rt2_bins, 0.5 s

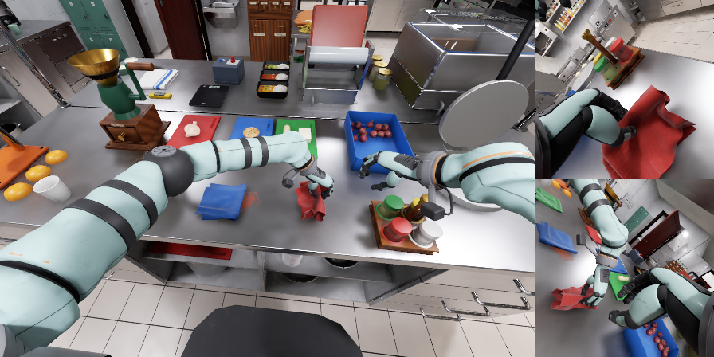R 430 -195 1062, 20 16 -97, 77 59 26, 23, tips 13 22 104, 18 57 106, 3 57 105. L 491 -109 904, 0 -1 -100, 4 100 -1, 3, tips 13 -32 103, 18 -47 104, 3 -48 104. Base. Head 6 46. Camera 109 6 1426, 64 7 -76, 10 -100 -1

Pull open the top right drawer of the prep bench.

0 128 128 128 128 128 128 184 128 128 128 128 128 128 128 128 128 128 128 134 128 128 128 255 128 126 128 128 129 127 128 129 128 128 128 128 128 128
